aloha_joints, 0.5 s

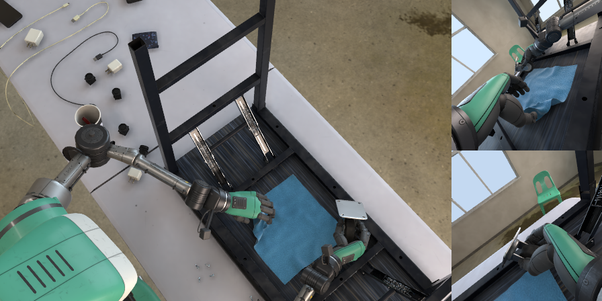R joints 56 33 -35 71 25 -24 97, 793 -229 817, 63 67 -39, 73 -68 0, 32, tips 14 22 124, 18 69 125, 4 69 125, -13 68 122, -28 64 109. L joints 86 34 -81 105 39 -44 42, 587 -59 826, 26 -22 -94, -70 63 -34, 51, tips 15 -14 124, 21 -79 125, 4 -79 125, -13 -80 121, -28 -82 109. Torso joints 144. Camera 247 -386 2340, 24 33 -91, 79 -61 -2
[1.493, 0.585, -1.409, 1.825, 0.689, -0.770, 0.729, 0.53, 0.015, -0.014, 0.124, 0.021, -0.079, 0.125, 0.004, -0.079, 0.125, -0.013, -0.080, 0.121, -0.028, -0.082, 0.109, 0.972, 0.572, -0.605, 1.244, 0.438, -0.421, 1.693, 0.33, 0.014, 0.022, 0.124, 0.018, 0.069, 0.125, 0.004, 0.069, 0.125, -0.013, 0.068, 0.122, -0.028, 0.064, 0.109, 0.144]

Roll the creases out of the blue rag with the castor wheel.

[1.499, 0.539, -1.419, 1.679, 0.755, -0.692, 0.637, 0.53, 0.015, -0.014, 0.124, 0.021, -0.080, 0.125, 0.004, -0.080, 0.125, -0.013, -0.080, 0.121, -0.028, -0.082, 0.109, 0.971, 0.573, -0.604, 1.246, 0.437, -0.421, 1.694, 0.17, 0.017, 0.069, 0.102, 0.020, 0.041, 0.114, 0.005, 0.054, 0.119, -0.012, 0.060, 0.119, -0.027, 0.064, 0.109, 0.145]
